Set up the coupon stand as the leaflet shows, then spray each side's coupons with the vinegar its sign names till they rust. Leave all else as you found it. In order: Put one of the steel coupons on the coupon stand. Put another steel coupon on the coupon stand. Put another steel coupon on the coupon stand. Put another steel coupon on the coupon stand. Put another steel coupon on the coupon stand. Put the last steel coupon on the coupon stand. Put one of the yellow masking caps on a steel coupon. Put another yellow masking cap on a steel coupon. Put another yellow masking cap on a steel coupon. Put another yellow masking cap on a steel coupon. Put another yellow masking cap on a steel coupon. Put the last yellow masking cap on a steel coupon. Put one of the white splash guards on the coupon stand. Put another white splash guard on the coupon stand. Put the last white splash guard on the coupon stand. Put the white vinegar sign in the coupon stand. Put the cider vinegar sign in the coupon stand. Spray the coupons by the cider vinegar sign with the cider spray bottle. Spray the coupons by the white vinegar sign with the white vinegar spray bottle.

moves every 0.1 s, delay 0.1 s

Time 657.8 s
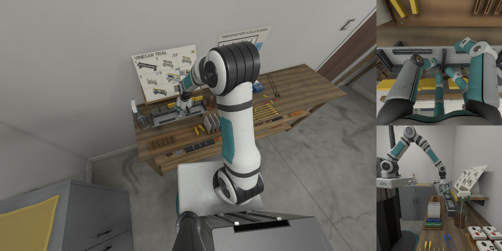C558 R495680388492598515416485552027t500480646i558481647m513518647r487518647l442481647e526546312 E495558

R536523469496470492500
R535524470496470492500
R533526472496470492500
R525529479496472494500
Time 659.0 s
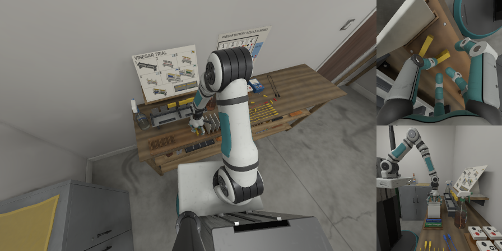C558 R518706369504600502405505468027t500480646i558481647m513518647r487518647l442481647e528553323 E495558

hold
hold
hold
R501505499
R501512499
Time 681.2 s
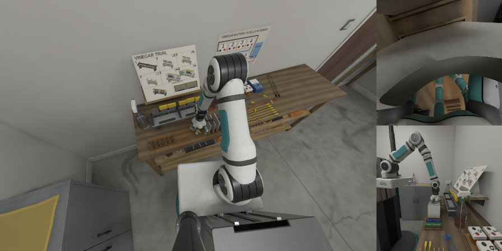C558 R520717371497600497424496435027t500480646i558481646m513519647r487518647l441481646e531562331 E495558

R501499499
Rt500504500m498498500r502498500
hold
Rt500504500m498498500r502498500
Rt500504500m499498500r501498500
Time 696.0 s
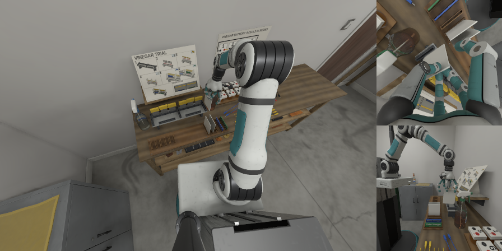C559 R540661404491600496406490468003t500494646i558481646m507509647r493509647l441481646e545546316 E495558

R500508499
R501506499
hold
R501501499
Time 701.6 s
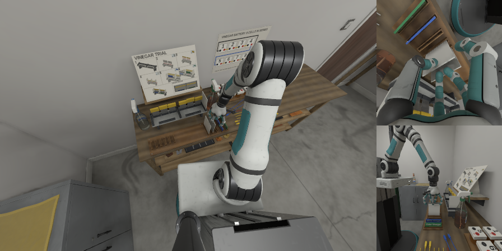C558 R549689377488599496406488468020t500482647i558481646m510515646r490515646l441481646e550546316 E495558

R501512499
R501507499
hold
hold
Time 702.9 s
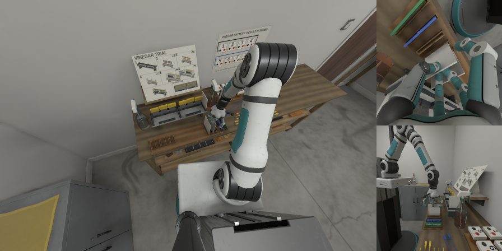C558 R549694377488599496406488468005t500492647i558481646m507510647r493510647l441481646e550549320 E495558

Rt500505496r504494497
Rt500506496r504495497
Rt500507496
Rt500508496m496496497
Rt500509497
hold
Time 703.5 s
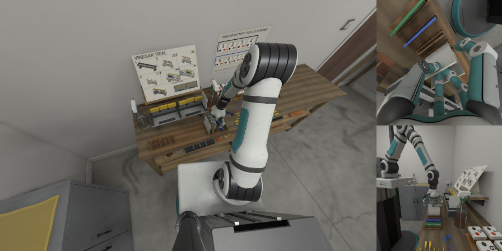C558 R549694377488599496406488468003t500492646i558481646m507508646r493508646l441481646e550549320 E495558

R500497499
R500490499
R500480499
R501470499
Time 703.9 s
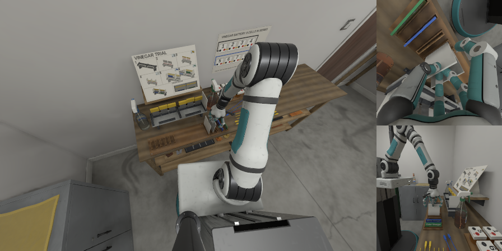C558 R549692377488599496406488468003t500493647i558481646m507509647r493509647l441481646e550548319 E495558

R501462499
R500453500
R497447500
R487448502
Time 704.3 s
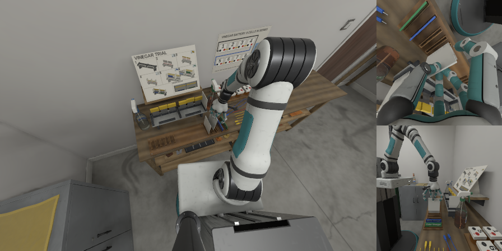C558 R549677377488599496406488468003t500493647i558481646m507509647r493509647l441481646e549541309 E495558

R475455505
R462467509500500499500
R453478511
R449484511
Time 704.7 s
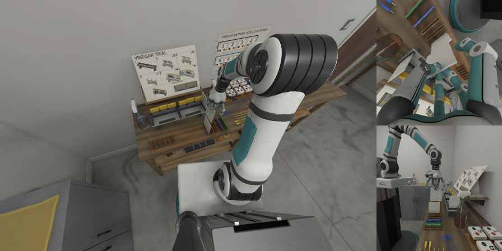C558 R538658380489599496406489468003t500493647i558481646m507509647r493509647l441481646e544536299 E495558

R448487511
R448487511500500500500
R448487510
R448489511
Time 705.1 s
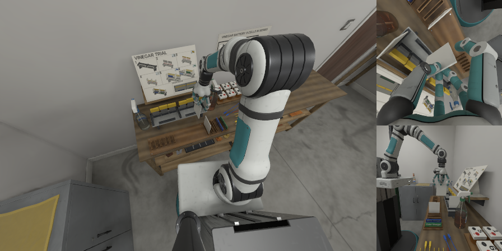C558 R519653384490599496406490468003t500493647i558481646m507509647r493509647l441481646e538537301 E495558

R449493511501500500500
R455503510
R464514507
R477525505
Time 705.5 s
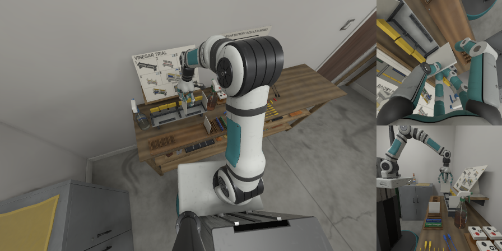C558 R494650390492600497406491468003t500493647i558481646m507509647r493509647l441481646e530541306 E495558

R487530502
R495525501
R500516499
R502509498
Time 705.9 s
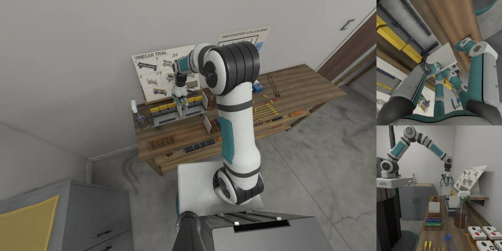C558 R487661392491600497406491468003t500493647i558481646m507509647r493509647l441481646e525546312 E495558

R502506499
R501504500
R501502499
R501500499
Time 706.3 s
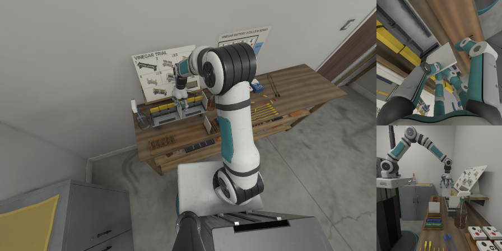C558 R487665392491600497406491468003t500493647i558481646m507509647r493509647l441481646e525547314 E495558

hold
R501499499
hold
hold
hold
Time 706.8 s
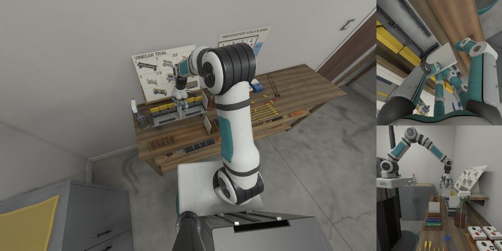C558 R487665392491600497406490468003t500493647i558481646m507509647r493509647l441481646e524547314 E495558

hold
R502499499
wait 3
R499500506502500497500
R497502512504499495500
R495502516503499496500
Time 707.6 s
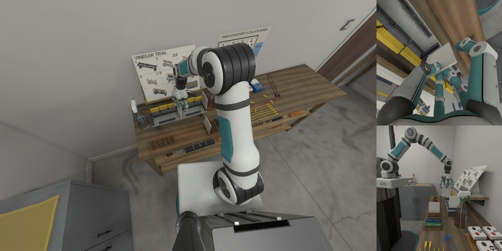C558 R487666393493600498405492468003t500493647i558481646m507509647r493509647l441481646e524548315 E495558

R495502516502500498500
R496503513
R498505510
R499508505
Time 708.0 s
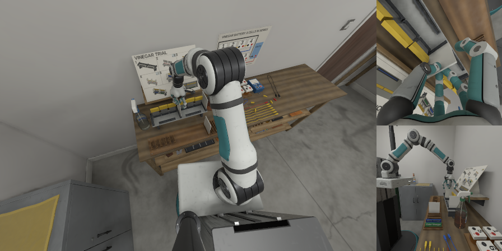C558 R485667400497600501405497467003t500493647i558481646m507509647r493509647l441481646e521552318 E495558

R501511501
R501511499
R501510499
R501507499
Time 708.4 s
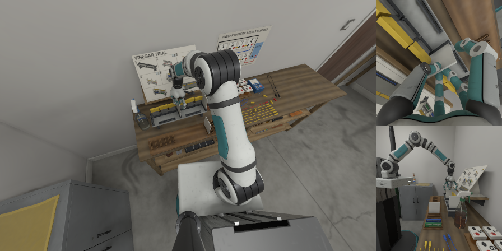C558 R484672401497600501405497468003t500493647i558481646m507509647r493509647l441481646e520555321 E495558

R501503499
hold
hold
Rt500494500m502503500r498503500
hold
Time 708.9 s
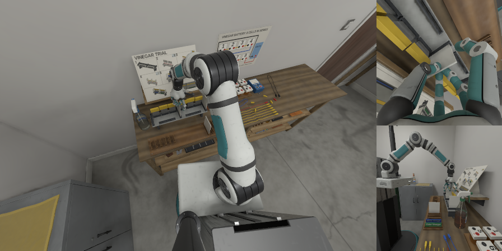C558 R484674401497600501405497468003t500493647i558481646m507509647r493509647l441481646e520555322 E495558

Rm502503500r498503500
R501499499t500494500m502503500r498503500
Rt500494500m502503500r497503500
Rr498503500
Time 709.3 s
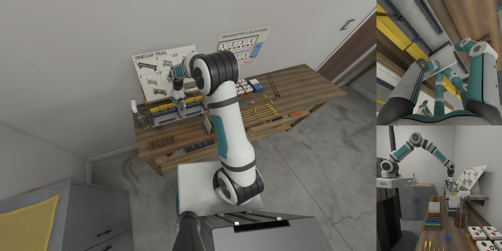C558 R484674401497600501405497468012t500487647i558481646m509512647r491512647l441481646e520555322 E495558

Rt500497500r499502500
Rm501501500
hold
hold
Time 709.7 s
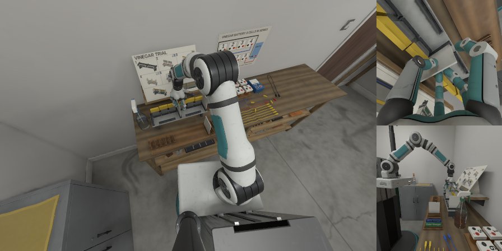C558 R484674401497600501405497468019t500482647i558481646m510514647r490515647l441481646e520555322 E495558

R501489499
R503479498
R508472496
R516474492
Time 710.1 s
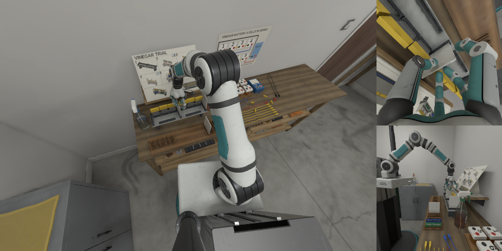C558 R484670401497600501405497468020t500482647i558481646m511515647r490515647l441481646e521554320 E495558

R529489486
R541508480499500500500
R547517477
R547517477499500501500
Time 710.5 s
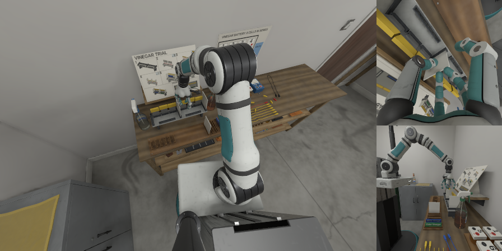C558 R493665397497600501405497468020t500482647i558481646m511515647r490515647l441481646e527547315 E495558

R546517477
R546517477
R546517477
R546517477499501500500
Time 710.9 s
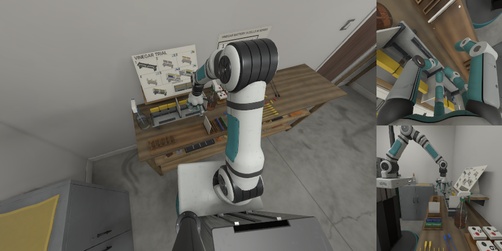C558 R515674386495600500406495468020t500482647i558481646m511515647r490515647l441481646e534543311 E495558

R545516478
R543516479499500500500
R533512483
R522507489
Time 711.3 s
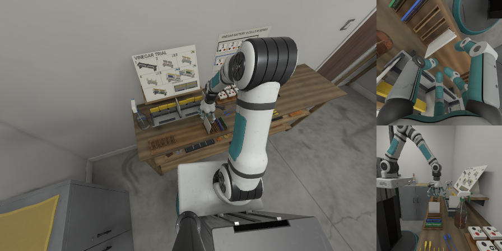C558 R533681377495600499405495468020t500482647i558481646m511515647r490515647l441481646e541542310 E495558

R512503494
R506501497
hold
hold
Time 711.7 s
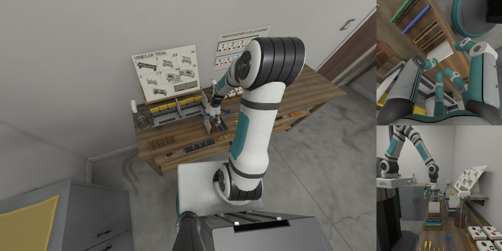C558 R540683374495600499405495468020t500482647i558481646m511515647r490515647l441481646e544542310 E495558

hold
hold
R501506499
R501513499
R500517499
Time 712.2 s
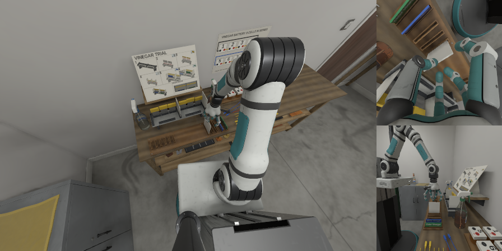C558 R540684374495600499405495468020t500482647i558481646m511515647r490515647l441481646e544542311 E495558

R500516500
R501515499
R501512499
R501507499
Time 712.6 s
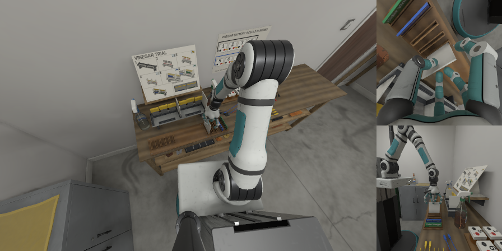C558 R540692374495600498405495468020t500482647i558481646m511515647r490515647l441481646e544546316 E495558

hold
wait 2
Rt500506500m497497500r502496500
hold
Rt500506500m497497500
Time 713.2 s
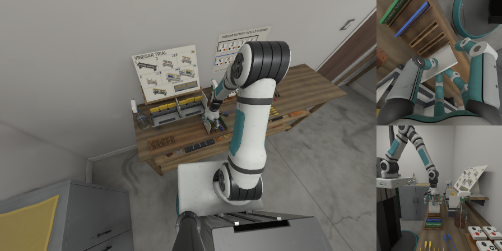C558 R540694374495600499405495468020t500482647i558481646m511515647r490515647l441481646e544547317 E495558

Rt500507499m498496500r503496499
Rt500506499m497496499r503496499
Rm497495498r504496498
Rt500503499m496495497r504495498
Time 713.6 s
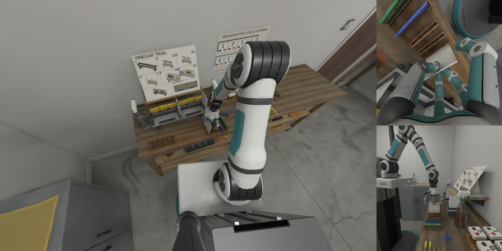C558 R540694374495600499405495468006t500491646i558481646m507510647r492510647l441481646e544547317 E495558

Rt500505498m496494497r504495498
Rt500507497
Rt500508496m495495497r504496497
Rt500508495
Rt500508494m495494496
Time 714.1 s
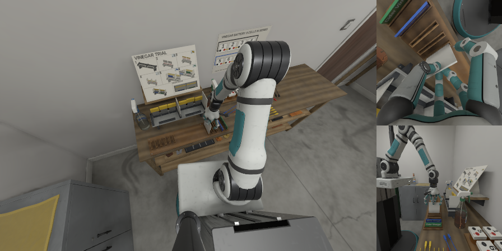C558 R540694374495600499405495468003t500493647i558481646m507509647r493508647l441481646e544547317 E495558

hold
hold
R501498499
R501490499
R501480499
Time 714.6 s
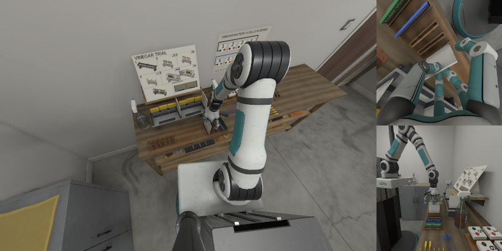C558 R540694374495600499405495468003t500493646i558481646m507508647r493509647l441481646e544547317 E495558

R501470499
R500463499
R496455499
R490451499
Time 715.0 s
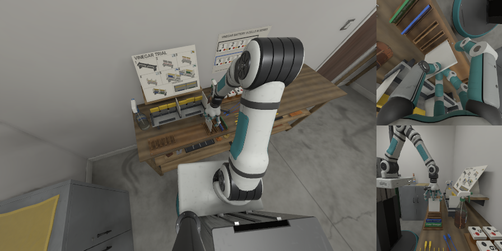C558 R539682374495600499405495468003t500493645i558481646m506509647r493509647l441481646e544541309 E495558

R475458499
R460470499499500500500
R451481500
R448487499499500501500
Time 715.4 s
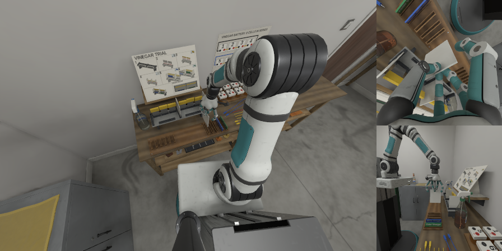C558 R529665374495600499405495468003t500493645i558481646m506509647r493509647l441481646e540536299 E495558

R447488499
R447488499500500502500
R447488499
R448488498
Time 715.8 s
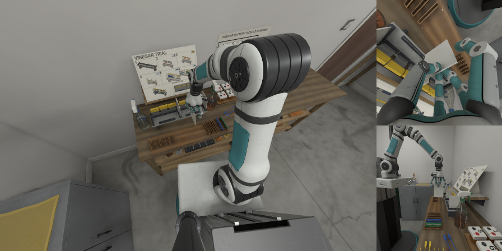C558 R506660374495600498405494468003t500493645i558481646m506509647r493509647l441481646e534536298 E495558

R448488499
R448488499500500502500
R447488499
R447488499
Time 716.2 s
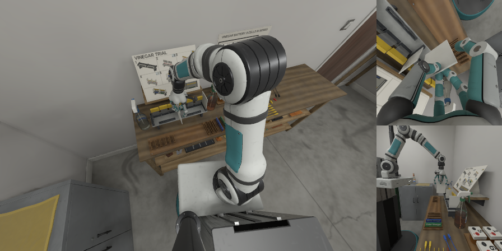C558 R483655374494600498405493468003t500493645i558481646m506509647r493509647l441481646e527538299 E495558

R448488499499500501500
R448488498
R447490499500500502500
R448494499
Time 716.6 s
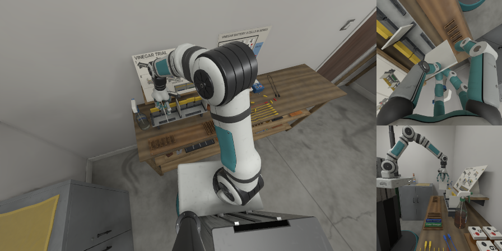C558 R460650374493600497405493468003t500493645i558481646m506509647r493509647l441481646e517542302 E495558

R455504499
R464515498
R477525499
R488529499
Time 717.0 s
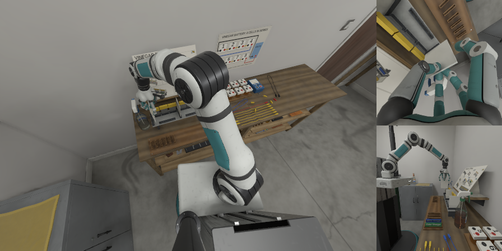C558 R440652374492600497405492468003t500493645i558481646m506509647r493509647l441481646e507549306 E495558

R496524499500500501500
R500516499
R501510499500500501500
R501506499
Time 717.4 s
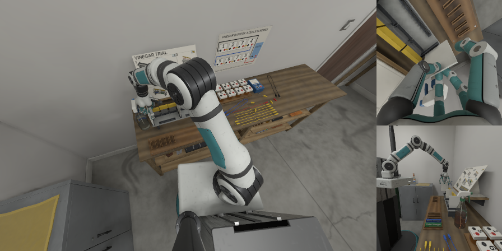C558 R436663374492600497406491468003t500493645i558481646m506509647r493509647l441481646e503554309 E495558

R501503499
R502502499
hold
hold
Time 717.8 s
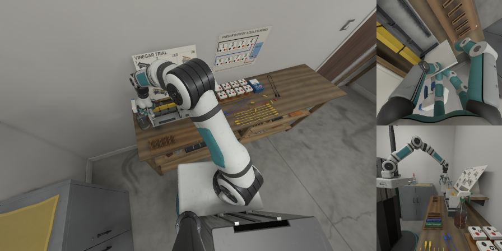C558 R436665374491600497406491468003t500493645i558481646m506509647r493509647l441481646e503554310 E495558

hold
R499501506500500503500
R497503513500500505500
R497504517500500505500
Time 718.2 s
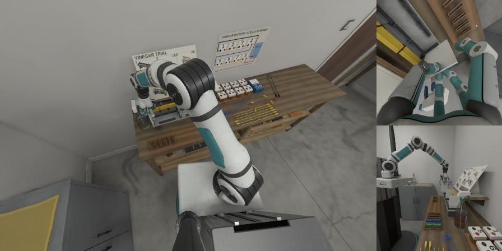C558 R436666376490599497406489468003t500493645i558481646m506509647r493509647l441481646e503555311 E495558

R496502517
R497503513
R497504510
R499508505
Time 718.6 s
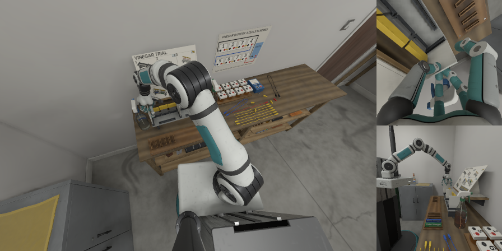C558 R434668382486599496406485468003t500493645i558481646m506509647r493509647l441481646e502559315 E495558

R500511502
R501512499
R502510499
R502507499
